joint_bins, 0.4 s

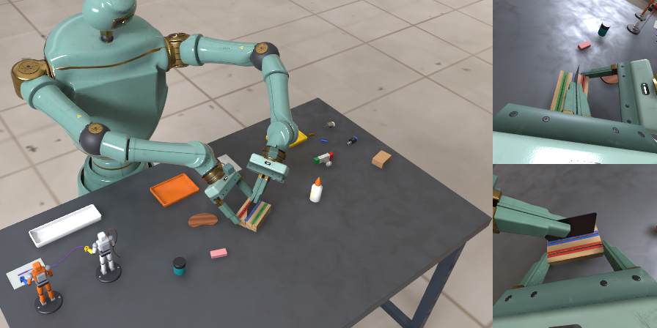R joints 93 -15 -91 49 -145 52 32, 675 202 21, 63 43 -65, 57 -82 0, 96. L joints -58 137 50 75 -29 38 -76, 693 226 67, 43 -63 -64, -82 -57 1, 0. Torso joints 216. Camera 1603 -361 1137, -65 39 -66, 47 88 6

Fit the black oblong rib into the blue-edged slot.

128 128 128 128 128 128 128 198 127 128 129 127 128 128 127 0 128
